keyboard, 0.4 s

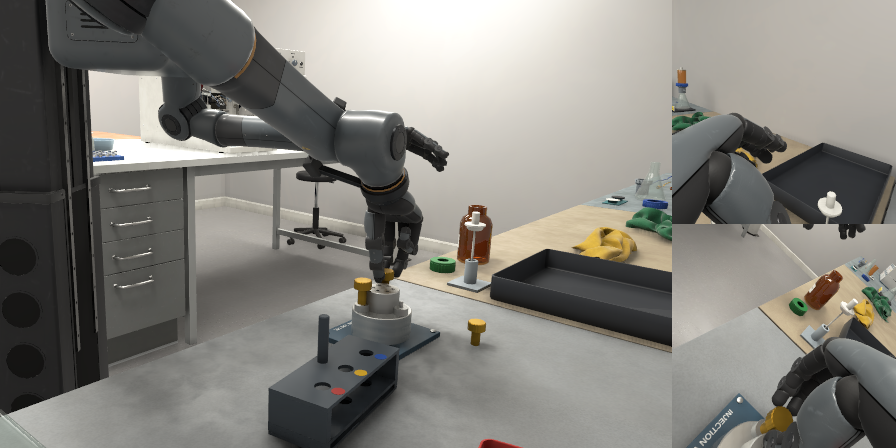R 82 241 813, -1 100 -1, 49 1 87, 23, tips 16 27 123, 25 65 123, 6 67 124, -14 43 56. L 164 122 1130, 45 64 -63, -89 32 -32, 96, tips 17 13 122, 29 -106 123, 6 -107 125, -18 -107 121. Base. Camera 337, 1 21 98, 100 -4 0

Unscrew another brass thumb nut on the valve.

R> d1 w2 e40 thumb 0 -2 0 ring 0 -1 2
